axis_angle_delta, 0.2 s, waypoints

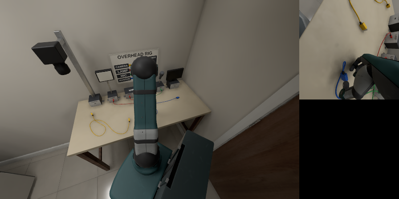R 248 -350 880, -35 -56 -75, 86 13 -49, 22, tips 17 21 107, 17 73 108, 6 43 74. Base. Head -59 47. Camera -19 104 1629, 36 -59 -73, -86 -52 0

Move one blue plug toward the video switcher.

position: -0.5 -0.1 -0.6; rotation: 0.08 -0.42 -0.91 7.0; gripper: 1.8; thumb: 0.0 0.2 0.0; index: 0.0 -0.5 0.0; middle: 0.0 0.0 0.0
base: 0.0 0.0 0.0
